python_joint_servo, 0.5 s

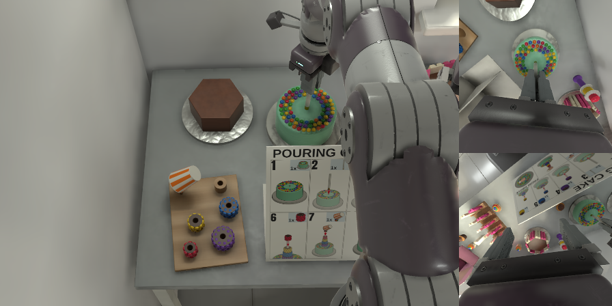R joints -20 15 27 118 0 20 54, 340 -87 307, 0 0 -100, 55 83 0, 94. L joints -13 68 18 51 0 43 -135, 564 71 159, 0 0 -100, 53 -85 0, 9. Torso joints 783. Base. Camera -1 359 1004, 47 -10 -87, -26 -97 -3
right.servo_j([-0.352, 0.260, 0.473, 2.061, 0.000, 0.351, 0.935])
right.gripper.move(0.094)
left.servo_j([-0.229, 1.195, 0.310, 0.893, 0.001, 0.744, -2.355])
left.gripper.move(0.009)
torso.move(0.783)
base.move(0.000, 0.000, 0.000)

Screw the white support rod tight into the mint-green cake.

right.servo_j([-0.352, 0.258, 0.473, 2.063, 0.000, 0.350, 0.936])
left.servo_j([-0.228, 1.202, 0.312, 0.889, 0.000, 0.741, -2.904])
left.gripper.move(0.017)
